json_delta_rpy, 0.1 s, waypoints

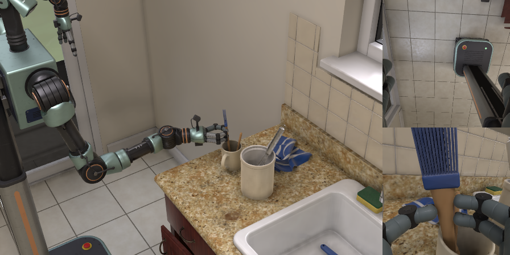R 665 -393 139, 88 -47 3, -46 -87 18, 17, tips 0 -19 130, 12 16 131, -12 15 131. L 314 326 316, 0 0 -100, 0 -100 0, 126, tips 0 75 145, 12 -74 147, -12 -74 147. Camera -253 -1779 1339, 39 72 -58, 86 -51 -5

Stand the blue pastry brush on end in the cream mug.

{"right": {"position": {"x": 0.5, "y": -0.8, "z": -6.8}, "rotation": {"roll": 0.1, "pitch": 0.1, "yaw": -0.1}, "grip": 0.16, "thumb": {"thumb_x": 0.0, "thumb_y": -1.6, "thumb_z": 0.1}, "index": {"index_x": 0.0, "index_y": 1.6, "index_z": 0.1}, "middle": {"middle_x": 0.0, "middle_y": 1.8, "middle_z": 0.2}}, "left": {"position": {"x": 0.2, "y": -0.5, "z": 0.1}}}
